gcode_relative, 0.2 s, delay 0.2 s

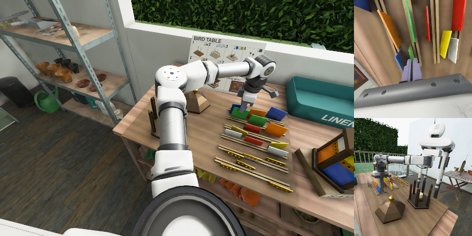R 781 -208 88, 0 0 -100, -98 21 0, 2. Base. Camera 247 14 577, 65 12 -75, 18 -98 0

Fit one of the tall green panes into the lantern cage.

G91 G1 X-1.8 Y10.0 Z38.8 A0.0 B-0.1 C-0.3 S0.3
